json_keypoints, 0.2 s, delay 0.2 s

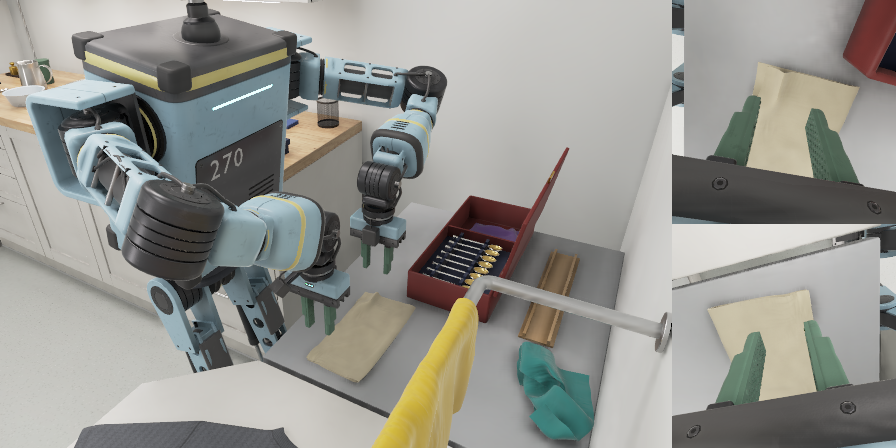R 327 -109 101, 1 0 -100, -100 0 -1, 34. L 332 120 99, -1 1 -100, 100 3 -1, 40. Base. Camera 747 -718 750, -45 73 -50, 86 51 -2
{"right": {"points": [326.2, -108.7, 221.2, 354.2, -108.9, 101.5, 300.2, -108.9, 101.0]}, "left": {"points": [333.1, 119.0, 218.7, 361.5, 120.8, 98.4, 302.1, 119.0, 99.0]}, "base": [0.0, 0.0, 0.000]}

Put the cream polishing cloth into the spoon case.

{"right": {"points": [326.1, -108.6, 221.1, 354.1, -108.8, 101.3, 300.1, -108.8, 100.9]}, "left": {"points": [337.2, 117.6, 213.1, 366.8, 126.6, 93.1, 306.5, 110.0, 93.2]}, "base": [-0.1, 0.0, 0.000]}
